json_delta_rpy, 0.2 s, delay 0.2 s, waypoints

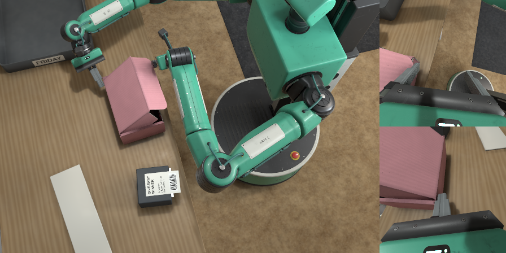R 729 -98 72, -21 73 -65, 96 28 0, 0. L 464 -96 139, 6 -58 -81, -100 -9 0, 110. Base. Camera 589 653 1310, -10 -37 -92, -97 26 0

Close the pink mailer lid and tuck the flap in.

{"right": {"position": {"x": -0.5, "y": 0.2, "z": -0.2}, "rotation": {"roll": -0.1, "pitch": 0.0, "yaw": -0.6}}, "left": {"position": {"x": -14.2, "y": -1.4, "z": 50.2}, "rotation": {"roll": 0.0, "pitch": -0.6, "yaw": -0.6}, "grip": 0.93}, "base": {"forward": -0.2, "left": -0.1, "turn_left": 0.0}}
